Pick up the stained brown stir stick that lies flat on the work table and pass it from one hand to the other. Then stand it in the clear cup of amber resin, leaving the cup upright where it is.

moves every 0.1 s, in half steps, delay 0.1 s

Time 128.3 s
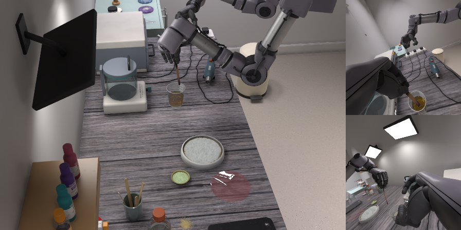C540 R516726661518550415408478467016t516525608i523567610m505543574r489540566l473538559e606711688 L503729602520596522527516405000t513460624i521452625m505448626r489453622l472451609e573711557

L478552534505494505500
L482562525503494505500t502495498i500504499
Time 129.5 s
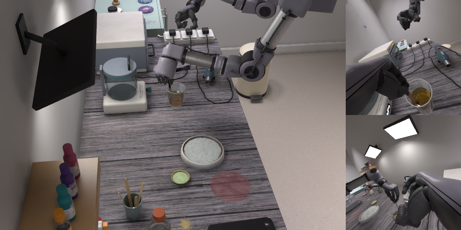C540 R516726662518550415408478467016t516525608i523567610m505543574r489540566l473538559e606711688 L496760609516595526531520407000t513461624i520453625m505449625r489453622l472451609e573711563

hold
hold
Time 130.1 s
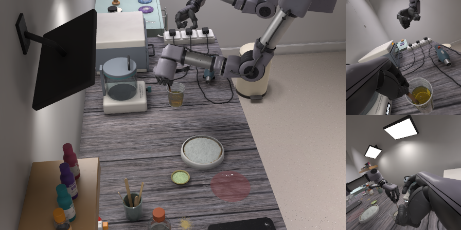C540 R516726662518550415408478467016t516525608i523567610m505543574r489540566l473538559e606711688 L496761608516595525531520407000t513461624i520453625m505449625r489453622l472451609e573711563

Li500498501
Lt501500500i500497501m500498500r500498500l500498500
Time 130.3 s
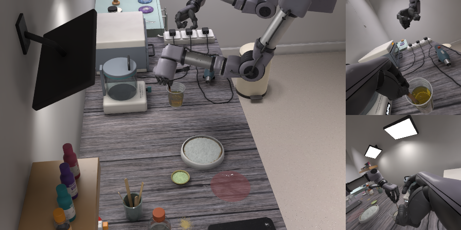C540 R516726662518550415408478467016t516525608i523567610m505543574r489540566l473538559e606711688 L496761608516595525531520407000t513463625i520454624m505449625r489452622l472451609e573711563

Lt501501500i500496501m500498500r500498500l500498500
Lt501504500i501494501m500495500r499494500l499496500
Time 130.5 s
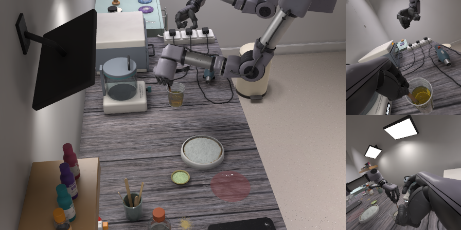C540 R516726662518550415408478467016t516525608i523567610m505543574r489540566l473538559e606711688 L496761608516595525531520407000t513463624i520452625m505447625r489452622l471450609e573711563

Lt501508500i501488501m500492500r499491500l497486501
Lt502510500i501487500m500489500r499487500l497485500
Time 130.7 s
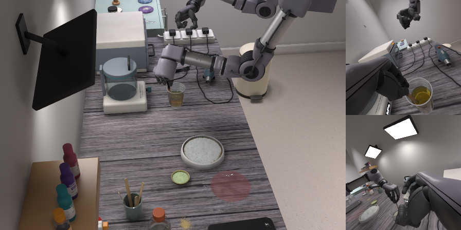C540 R516726662518550415408478467016t516525608i523567610m505543574r489540566l473538559e606711688 L496761608516595525531520407000t513464624i520453625m505446625r489450622l471449609e573711563

Lt501511500i501484499m500488500r499486500
Lt501508500i501487500r499489500l499494499
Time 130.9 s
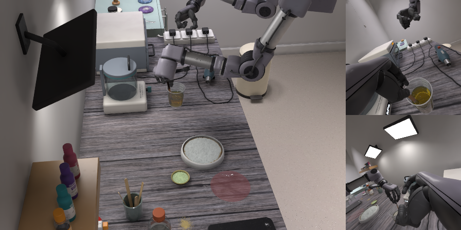C540 R516726662518550415408478467016t516525608i523567610m505543574r489540566l473538559e606711688 L496761608516595525531520407013t514470624i521444625m505439625r488442622l469438610e573711563

Lt500504500i501491501r499493500l499494500
Lt501500500l499496500
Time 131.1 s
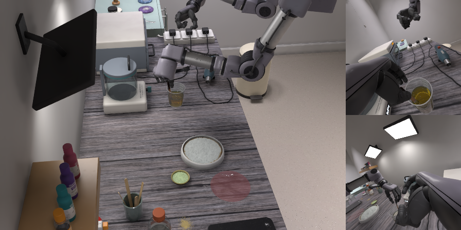C540 R516726662518550415408478467016t516525608i523567610m505543574r489540566l473538559e606711688 L496761608516595525531520407028t515476624i522435625m505432625r488434622l468434609e573711563

hold
hold
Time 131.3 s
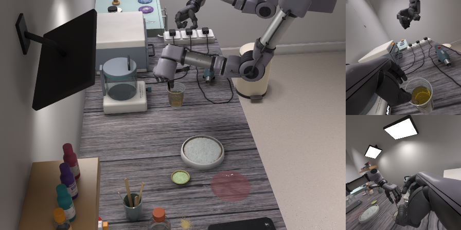C540 R516726662518550415408478467016t516525608i523567610m505543574r489540566l473538559e606711688 L496761608516595525531520407031t515477624i522431626m505431625r487431622l467430609e573711563

Lt500499500
L500494500
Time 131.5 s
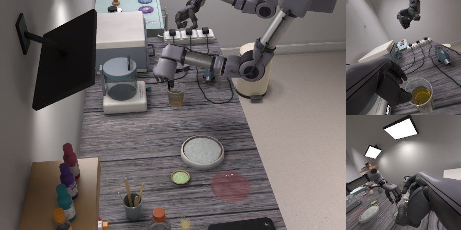C540 R516726662518550415408478467016t516525608i523567610m505543574r489540566l473538559e606711688 L496761608516595525531520407030t515476624i522431626m505431625r487431622l467430609e573711563

L498482500
L498464499
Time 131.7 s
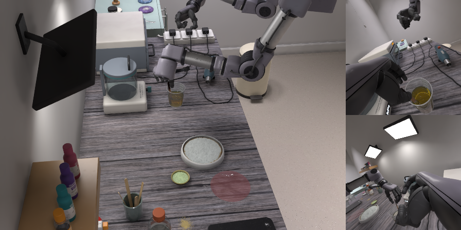C540 R516726662518550415408478467016t516525608i523567610m505543574r489540566l473538559e606711688 L496760608516595525531520407030t515476624i522431626m505431625r487431622l467430609e573711563

L498446499
L498430499
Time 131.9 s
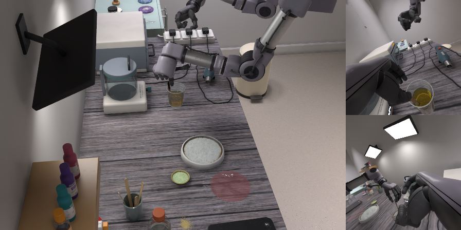C540 R516726662518550415408478467016t516525608i523567610m505543574r489540566l473538559e606711688 L496757608515595525531520407030t515476624i522431626m505431625r487431622l467430609e573711563

L498424499
L496428499
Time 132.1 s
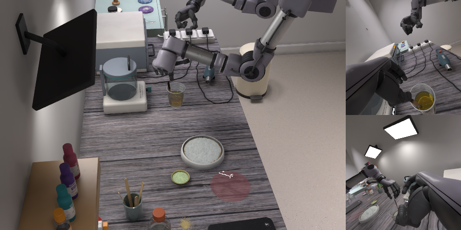C540 R516726662518550415408478467016t516525608i523567610m505543574r489540566l473538559e606711688 L496750608515596525531520407030t515476624i522431626m505431625r487431622l467430609e573711562

L496440499
L498458499
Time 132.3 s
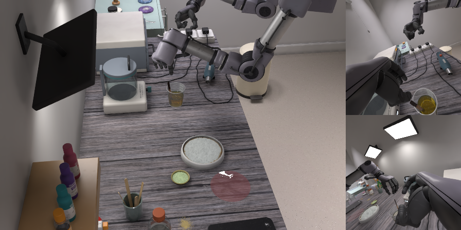C540 R516726662518550415408478467016t516525608i523567610m505543574r489540566l473538559e606711688 L495742608515596525531520407030t515476624i522431626m505431625r487431622l467430609e572711562

L498474499
L500490500
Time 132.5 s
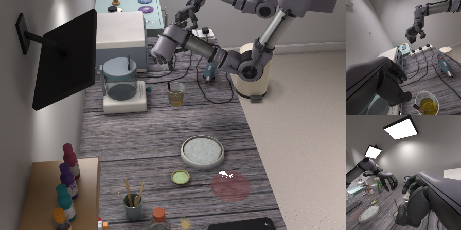C540 R515726662518550415408478467016t516525608i523567610m505543574r489540566l473538559e606711688 L495737608515596525531520407030t515476624i522431626m505431625r487431622l467430609e571710562

L500496500
hold
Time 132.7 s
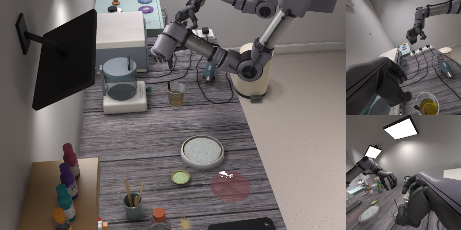C540 R516726662518550415408478467016t516525608i523567610m505543574r489540566l473538559e606711688 L495736608515596525531520407030t515476624i522431626m505431625r487431622l467430609e570710562

hold
hold
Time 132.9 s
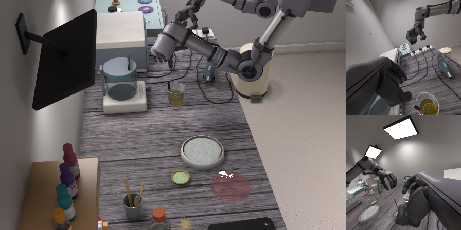C540 R516726662518550415408478467016t516525608i523567610m505543574r489540566l473538559e606711688 L495736608515595525531520407030t515476624i522431626m505431625r487431622l467430609e570710562

hold
hold
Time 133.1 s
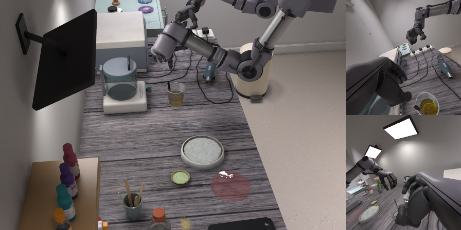C540 R516726662518550415408478467016t516525608i523567610m505543574r489540566l473538559e606711688 L495736608516595525531520407030t515476624i522431626m505431625r487431622l467430609e570710562

hold
hold
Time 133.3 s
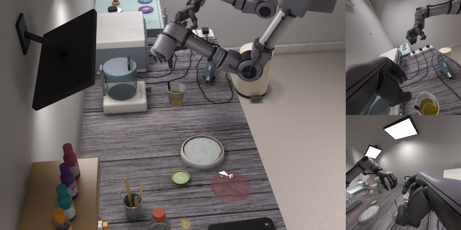C540 R516726662518550415408478467016t516525608i523567610m505543574r489540566l473538559e606711688 L495736608516595525531520407030t515476624i522431626m505431625r487431622l467430609e570710562

hold
hold
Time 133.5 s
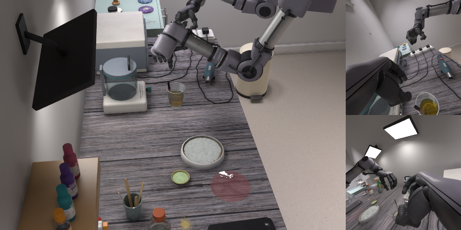C540 R516726662518550415408478467016t516525608i523567610m505543574r489540566l473538559e606711688 L495736608516595525531520407030t515476624i522431626m505431625r487431622l467430609e570710562

hold
hold
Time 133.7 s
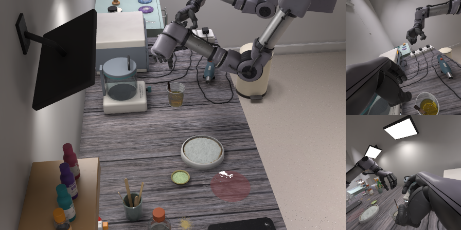C540 R516726662518550415408478467016t516525608i523567610m505543574r489540566l473538559e606711688 L495736608516595525531520407030t515476624i522431626m505431625r487431622l467430609e570710562

hold
hold
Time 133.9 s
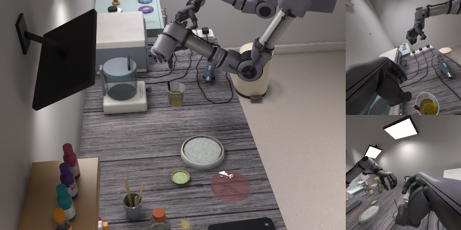C540 R516726662518550415408478467016t516525608i523567610m505543574r489540566l473538559e606711688 L495736608516595525531520407030t515476624i522431626m505431625r487431622l467430609e570710562

hold
hold
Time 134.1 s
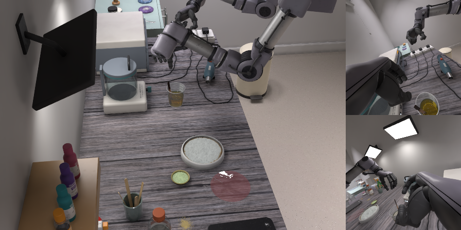C540 R516726662518550415408478467016t516525608i523567610m505543574r489540566l473538559e606711688 L495736608516595525531520407030t515476624i522431626m505431625r487431622l467430609e570710562

hold
hold
